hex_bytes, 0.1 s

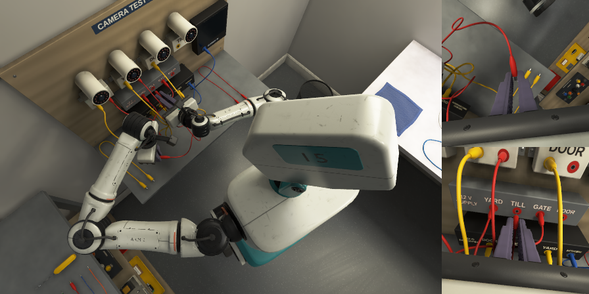R -210 854 527, -66 34 67, 71 0 70, 10. L -195 841 266, 0 100 0, -2 0 -100, 10. Base. Camera 1038, 4 94 34, 100 -4 0

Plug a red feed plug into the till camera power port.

813800833800800800FFF800800800800800800FFF800800800
